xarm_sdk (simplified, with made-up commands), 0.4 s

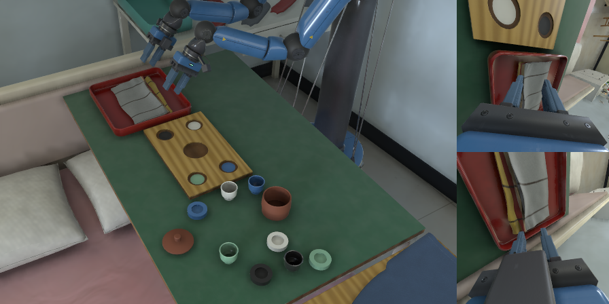R 682 -147 101, 63 6 -78, 77 7 63, 33. L 663 61 104, 60 8 -80, 79 4 61, 40. Base. Camera 1101 1423 1097, -32 -67 -67, -91 42 2
right.set_servo_cartesian([682.1, -146.9, 100.8, 140.9, -0.2, 95.6])
right.set_gripper_position(295)
left.set_servo_cartesian([663.2, 60.6, 103.7, 142.7, -2.0, 94.6])
left.set_gripper_position(359)
base.move(0.0, 0.0, 0.0)

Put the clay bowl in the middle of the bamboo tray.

right.set_servo_cartesian([667.2, -148.4, 120.3, 140.9, -0.2, 95.6])
left.set_servo_cartesian([648.3, 80.6, 125.3, 146.4, -5.9, 92.3])
left.set_gripper_position(413)
base.move(0.0, 0.1, 0.0)
